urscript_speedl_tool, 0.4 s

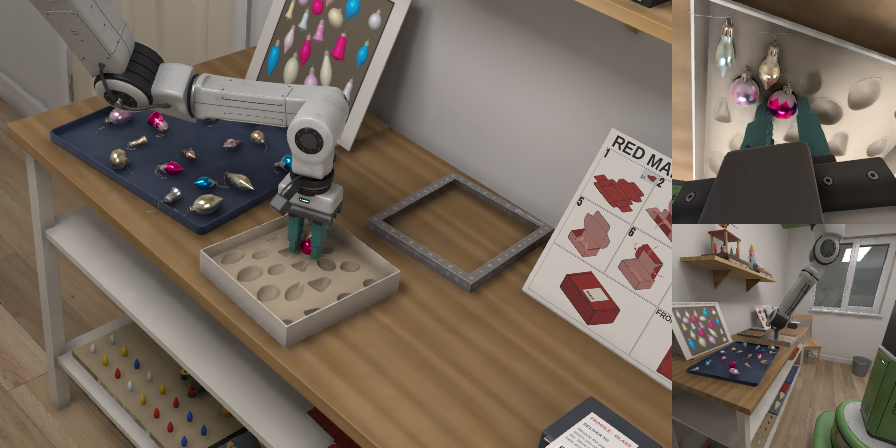R 40 1054 1388, 0 100 0, 93 0 -37, 28. Base. Camera 1087, 5 59 81, 100 -9 0

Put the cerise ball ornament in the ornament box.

speedl(in_tool([0.000, 0.001, 0.001, 0.00, 0.00, 0.00]), a=5)
rq_move(170)
set_base([0.000, 0.000, 0.000])
